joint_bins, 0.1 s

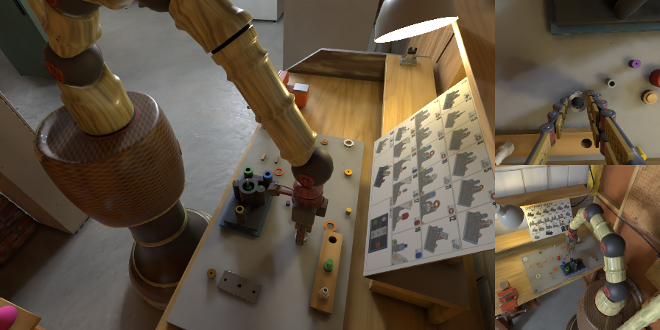R joints 48 37 36 73 0 34 -8, 456 -467 828, 0 0 -100, 64 77 0, 32. Torso joints 294. Base. Camera 244 -775 1522, 17 65 -74, 94 -34 -8

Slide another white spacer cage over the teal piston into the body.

127 121 128 133 126 132 131 44 128 128 128 128
